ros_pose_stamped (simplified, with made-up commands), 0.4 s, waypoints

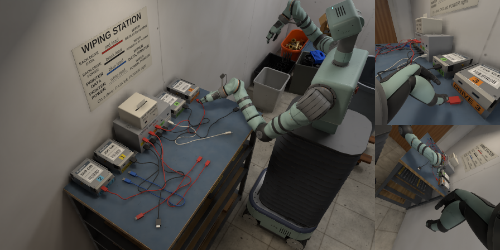R 420 -306 232, 16 -7 -98, 42 91 0, 19, tips 12 17 104, 12 61 105, 6 36 62. L 594 157 49, 73 -14 -67, -19 -98 -1, 16, tips 12 -20 105, 13 -59 105, 5 -36 62. Base. Camera -20 1256 1132, 38 -59 -71, -84 -54 0
right_pose: {position: {x: 0.4199, y: -0.3060, z: 0.2320}, orientation: {x: 0.215, y: 0.973, z: -0.018, w: 0.086}}
right_gripper: {position: 0.0187}
right_thumb: {thumb_x: 0.0124, thumb_y: 0.0174, thumb_z: 0.1044}
right_index: {index_x: 0.0124, index_y: 0.0612, index_z: 0.1053}
right_middle: {middle_x: 0.0056, middle_y: 0.0362, middle_z: 0.0621}
left_pose: {position: {x: 0.5938, y: 0.1572, z: 0.0487}, orientation: {x: 0.911, y: -0.091, z: 0.402, w: 0.036}}
left_gripper: {position: 0.0157}
left_thumb: {thumb_x: 0.0120, thumb_y: -0.0196, thumb_z: 0.1046}
left_index: {index_x: 0.0131, index_y: -0.0594, index_z: 0.1053}
left_middle: {middle_x: 0.0052, middle_y: -0.0363, middle_z: 0.0622}
base: {forward: 0.0000, left: 0.0000, turn_left: 0.000}

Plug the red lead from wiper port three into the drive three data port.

right_pose: {position: {x: 0.4198, y: -0.3056, z: 0.2323}, orientation: {x: 0.215, y: 0.973, z: -0.019, w: 0.086}}
right_thumb: {thumb_x: 0.0122, thumb_y: 0.0169, thumb_z: 0.1042}
right_index: {index_x: 0.0123, index_y: 0.0610, index_z: 0.1053}
right_middle: {middle_x: 0.0056, middle_y: 0.0362, middle_z: 0.0622}
left_pose: {position: {x: 0.5733, y: 0.1637, z: 0.0528}, orientation: {x: 0.893, y: -0.196, z: 0.396, w: 0.083}}
left_gripper: {position: 0.0162}
left_thumb: {thumb_x: 0.0130, thumb_y: -0.0185, thumb_z: 0.1046}
left_index: {index_x: 0.0128, index_y: -0.0600, index_z: 0.1049}
left_middle: {middle_x: 0.0052, middle_y: -0.0364, middle_z: 0.0624}
base: {forward: -0.0001, left: 0.0000, turn_left: 0.000}
